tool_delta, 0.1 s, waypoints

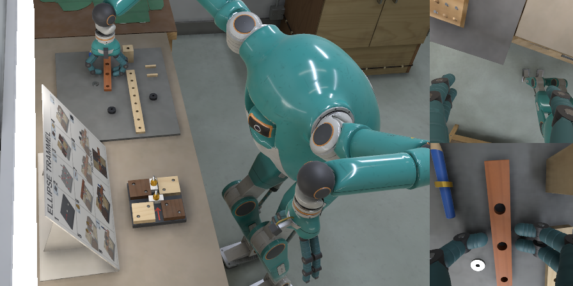R -232 1330 1521, 1 100 0, 99 -1 13, 34, tips 0 -26 129, 12 25 131, -12 25 131. L 274 1101 729, 0 100 0, -46 0 89, 126, tips 0 75 145, 12 -74 147, -12 -74 147. Base. Camera 1339, 7 73 68, 100 -9 0

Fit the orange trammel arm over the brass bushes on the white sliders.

R500500501500500500495t500503500i500496500m500496500 L500500500 B500500500
